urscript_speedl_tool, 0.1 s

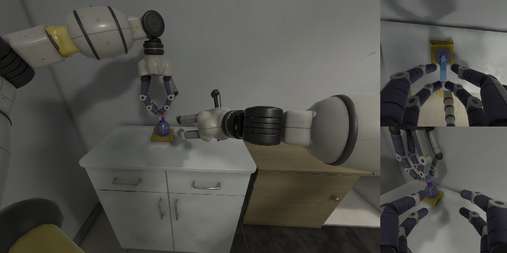R 14 270 573, -48 35 81, 86 1 51, 98, tips 30 -62 234, 29 62 234, -29 62 234, -29 -62 234. L -151 233 661, 0 100 0, 100 0 2, 40, tips 30 33 235, 29 -33 234, -29 -15 235, -29 15 235. Camera 431, 0 45 89, 100 0 0

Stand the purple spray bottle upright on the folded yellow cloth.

speedl(in_tool([0.000, 0.000, 0.000, 0.00, 0.00, 0.00]), a=5) # right
rq_move(131) # right
set_thumb([0.000, 0.000, 0.000]) # right
set_index([0.000, 0.000, 0.000]) # right
set_middle([0.000, 0.000, 0.000]) # right
set_ring([0.000, 0.000, 0.000]) # right
speedl(in_tool([0.025, -0.005, -0.005, 0.00, 0.00, -0.05]), a=5) # left
rq_move(215) # left
set_thumb([0.000, -0.027, 0.000]) # left
set_index([0.000, 0.024, 0.000]) # left
set_middle([0.000, 0.026, 0.000]) # left
set_ring([0.000, -0.026, 0.000]) # left
